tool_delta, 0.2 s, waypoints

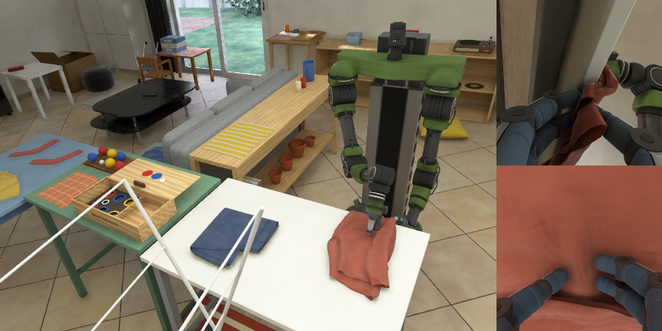R 406 1053 1151, 0 100 0, 51 0 86, 25, tips 0 -19 143, 12 22 145, -12 22 145. L 503 1104 1229, -64 -59 -49, 47 -81 36, 0, tips 0 10 146, 12 -7 147, -12 -6 147. Base. Camera 1852, -5 52 85, 100 9 0

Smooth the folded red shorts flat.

R500500502500500500483t500508498i500492499m500492499 L500500500t500480490i500517492m500515493 B500500500
